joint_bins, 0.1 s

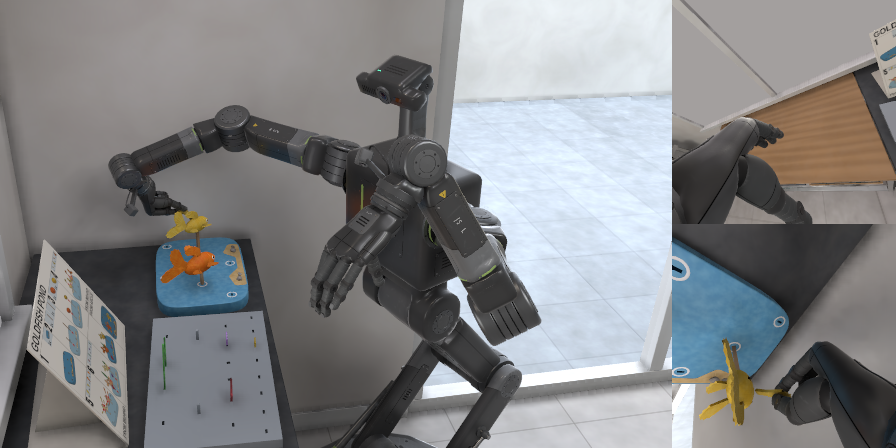R joints 107 68 -127 61 85 -108 24, 285 -617 158, -91 19 -38, 17 -64 -75, 0, tips 16 37 124, 17 50 125, 6 45 62, -10 43 56, -22 42 51. L joints 99 55 -38 90 71 -115 23, 455 379 483, 0 0 -100, -100 0 0, 96, tips 15 12 123, 21 -106 124, 4 -106 125, -13 -107 122, -28 -104 102. Torso joints 301. Base. Camera 1043 1140 1089, -53 -72 -46, -81 58 3

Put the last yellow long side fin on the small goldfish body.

128 127 128 126 128 128 127 0 128 128 128 128 128 128 128 128 128 128 128 128 128 128 128 128 128 128 128 128 128 128 255 128 128 128 128 128 128 128 128 128 128 128 128 128 128 128 128 128 128 128
